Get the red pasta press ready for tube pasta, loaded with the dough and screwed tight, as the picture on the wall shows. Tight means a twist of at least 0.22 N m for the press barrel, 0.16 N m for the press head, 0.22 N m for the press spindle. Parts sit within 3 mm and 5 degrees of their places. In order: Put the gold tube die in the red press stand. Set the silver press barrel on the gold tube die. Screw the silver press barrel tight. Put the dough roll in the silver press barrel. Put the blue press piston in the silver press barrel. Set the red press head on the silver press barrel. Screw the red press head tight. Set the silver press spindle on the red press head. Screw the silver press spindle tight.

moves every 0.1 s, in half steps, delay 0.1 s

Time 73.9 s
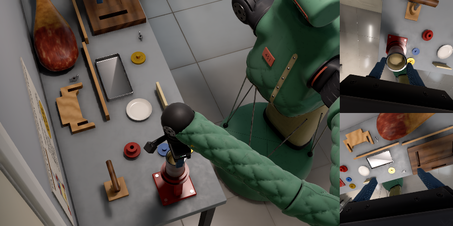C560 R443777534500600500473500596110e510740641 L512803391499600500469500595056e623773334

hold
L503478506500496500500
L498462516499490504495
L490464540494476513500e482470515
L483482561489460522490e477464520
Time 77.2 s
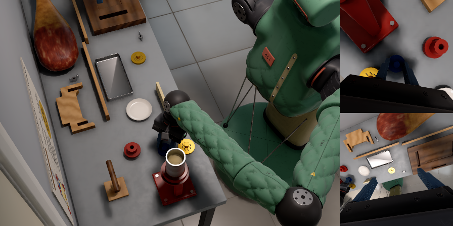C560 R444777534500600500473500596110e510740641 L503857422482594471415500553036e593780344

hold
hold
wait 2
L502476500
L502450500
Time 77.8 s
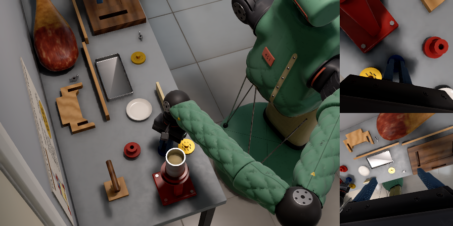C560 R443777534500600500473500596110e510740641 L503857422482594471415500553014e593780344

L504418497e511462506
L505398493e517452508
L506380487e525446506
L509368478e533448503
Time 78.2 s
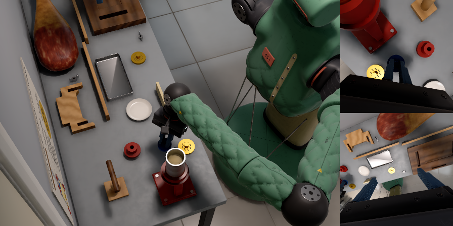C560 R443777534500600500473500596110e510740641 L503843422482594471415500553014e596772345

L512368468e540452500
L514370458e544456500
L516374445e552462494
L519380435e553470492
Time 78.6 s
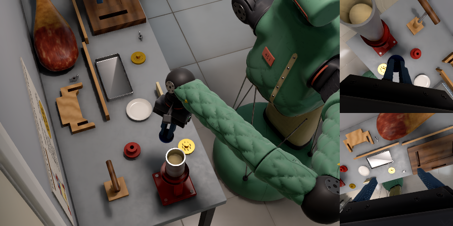C560 R444777534500600500473500596110e510740641 L505817416482594471415500553014e606761344

L524398426e555482488
L525418420e554494484
L523446424e546504483
L519472435e534510485
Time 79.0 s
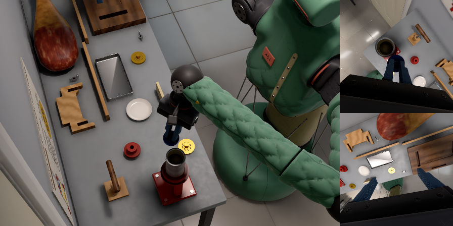C560 R444777534500600500474500596110e510740641 L509796401482594471415499553014e620756342

L515496451
L512514468
L508522485
L505518493
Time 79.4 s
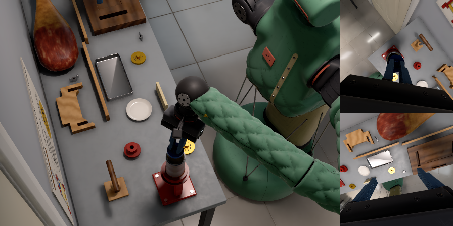C560 R443777534500600500474500596110e510740641 L511794391482594471415500553014e626758338

L504510497
hold
hold
hold
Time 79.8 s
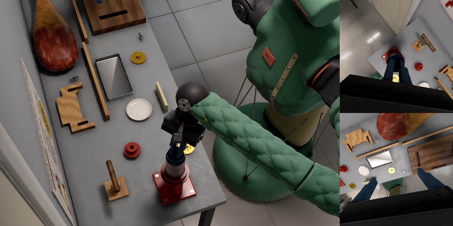C560 R443777534500600500473500596110e510740641 L512797390482594471415500553014e627760338

L504502499492500489500
L504508499487500480500
L502510502489500483500
L502510502495500493500
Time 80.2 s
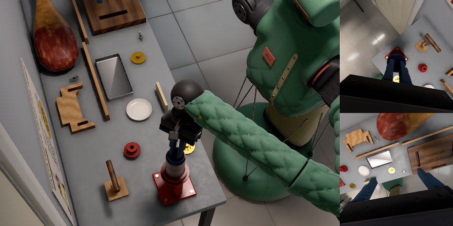C560 R444777534500600500473500596110e510740641 L512799390490593466415510552014e623758339

L500506500
L498502502
L498500502503500504500
L500500502503500508500
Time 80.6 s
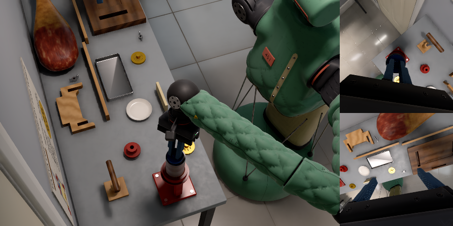C560 R444777534500600500473500596110e510740641 L511800390492593465416512552014e621758340

L502502502506500511500e509510493
L504504499508500511500
L504510499508500511500
L506518499507500509500
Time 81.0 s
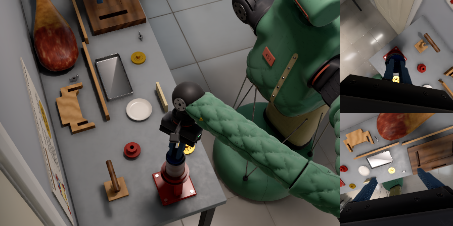C560 R444777534500600500473500596110e509740641 L511801390485594468415504552014e624759339

L504526499
L502528498
L502516500
L502508500
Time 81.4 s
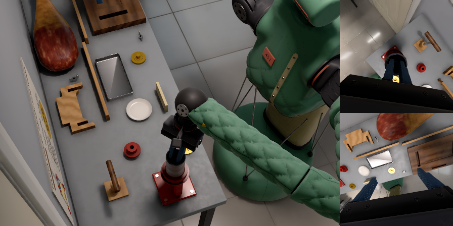C560 R443778534500600500474500596110e509740641 L512805390483594471415501552014e626763337

hold
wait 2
L502498500500500502510
L502498500500500502507
hold
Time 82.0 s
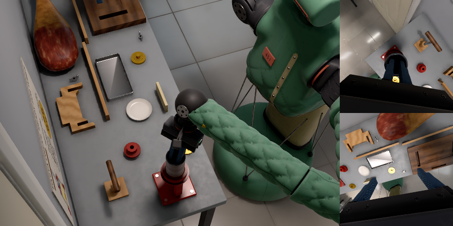C560 R443777534500600500473500596110e510740641 L512806390482594471415500552014e626764336

L504498499
hold
hold
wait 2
L502482500
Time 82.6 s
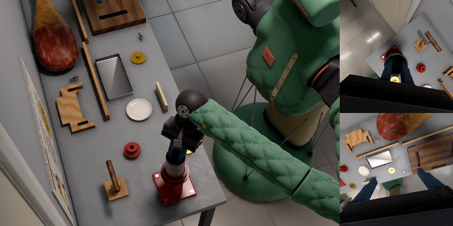C560 R443777534500600500474500596110e510740641 L512806390482594471415500552021e626764336

L502466500
L504460499e493484509
L504462499
L504476499
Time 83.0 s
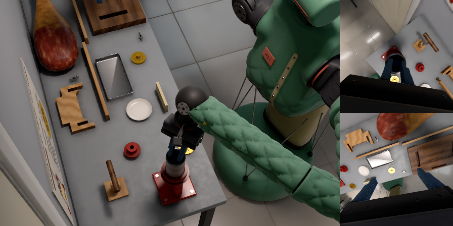C560 R443777534500600500473500596110e510740641 L511802390482594471415500552021e627762337

L502490500
hold
hold
hold
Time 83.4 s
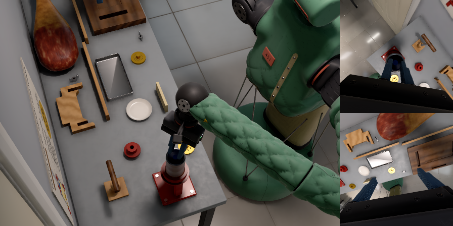C560 R443777534500600500474500596110e510740641 L511799390482594471415500552021e627760337

Le499478510
Le507452521
Le512440527
L504496501e510442529
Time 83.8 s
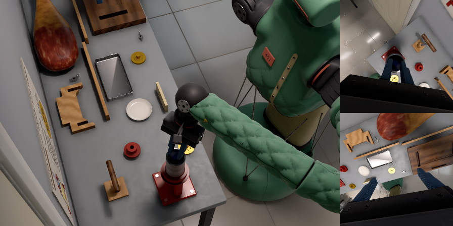C560 R443777534500600500473500596110e510740641 L511799390482594471415500552021e629755339

Le511440531
Le507442533
Le505442536
Le505442538
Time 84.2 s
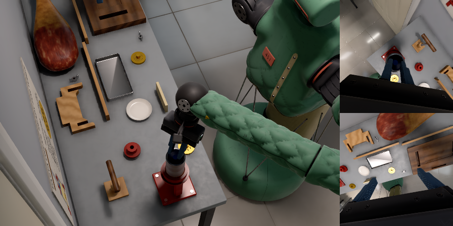C560 R443777534500600500474500596110e510740641 L511799390482594471415500552021e633743346

Le504442540
Le502442544
Le501442546
Le499444549
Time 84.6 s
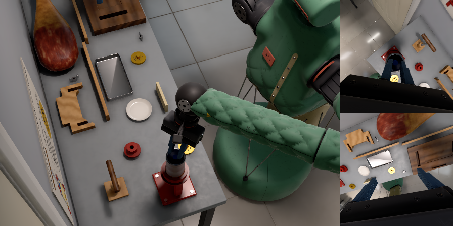C560 R443777534500600500474500596110e510740641 L511799390482594471415500552021e636730354

Le495444551
Le494446553
Le492446556
Le492454554
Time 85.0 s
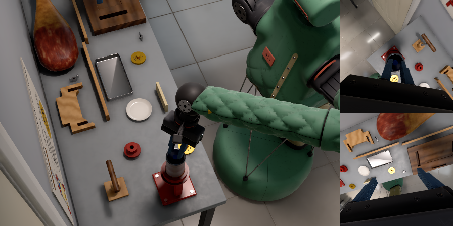C560 R443777534500600500474500596110e510740641 L511799390482594471415500552021e638718364

hold
hold
hold
hold
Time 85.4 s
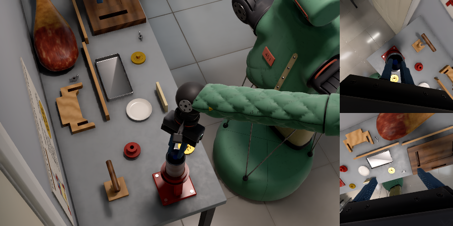C560 R443777534500600500474500596110e510740641 L511799390482594471415500552021e639712371

hold
L495482507502494498500e475508496
L484470516505484495507e458520486
L464482531511468494500e421542473
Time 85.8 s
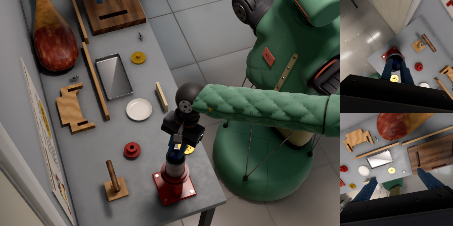C560 R444777534500600500474500596110e510740641 L511798391483594471414500551021e638712371

L448508546517452493513e391558471
L433538556523440493500
L426558563528434496507
L425574569528430500500e378532526
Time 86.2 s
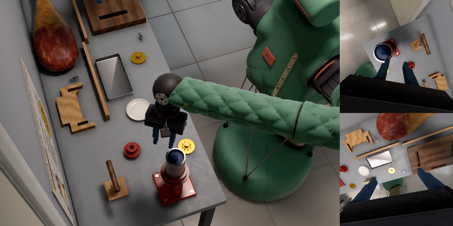C560 R443778534500600500474500596110e509740641 L501799399495598479403500522036e620720367

L429584567527432502507e388536524
L434596560521438505500e396542521
L439604551515444506500e403568500
L451604541509456505500
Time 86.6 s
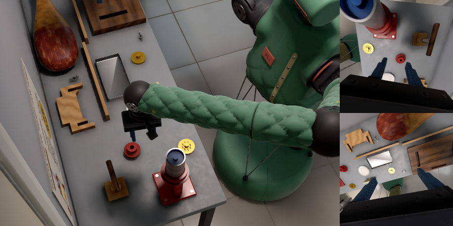C560 R443777534500600500473500596110e510740641 L485816413501600496403500475050e600726372

L462602532504464501500
L477584522500478502500e438538515
L490568514500486502500e453532511
L497548507e466528505
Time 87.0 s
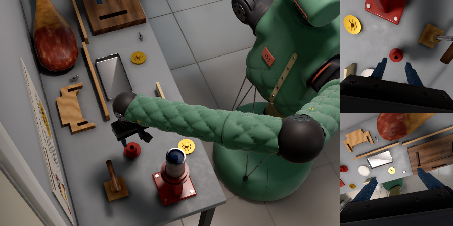C560 R443778534500600500473500596110e510740641 L476837420501600499413501451050e585736373

L500538502e472526502
L502530500
L504522497
L502512500
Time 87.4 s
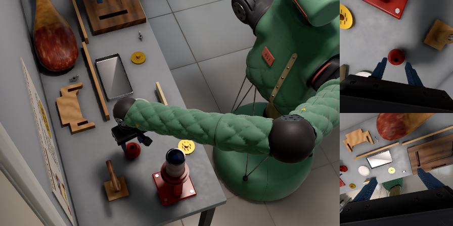C560 R444777534500600500474500596110e510740641 L476846421500600500414500448050e582739374

hold
hold
hold
L500508502
